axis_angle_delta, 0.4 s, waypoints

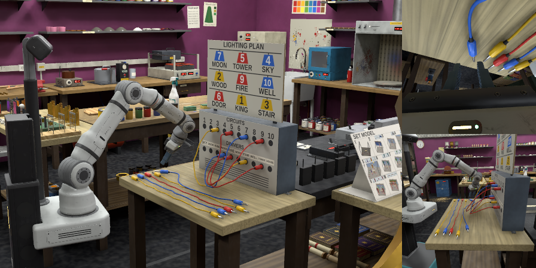R 538 267 911, -38 33 -86, -67 -74 0, 30. Base. Camera -300 -2013 1587, 40 89 -22, 91 -41 0

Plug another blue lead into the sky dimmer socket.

position: 0.0 -0.1 -1.0; rotation: -0.10 -0.15 0.98 1.2
base: 0.0 0.0 0.0
